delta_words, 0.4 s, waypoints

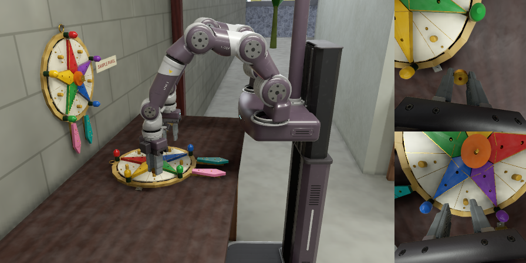R -129 545 1292, 0 100 0, -98 0 19, 39. L -160 550 1012, 0 100 -1, 75 -1 -66, 27. Base. Camera 642, -1 37 93, 100 2 0

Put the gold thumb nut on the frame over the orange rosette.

R left 28 down 2 away 112 tipaway 0 L left 17 down 1 away 106 ccw 48 close 6 B500500500
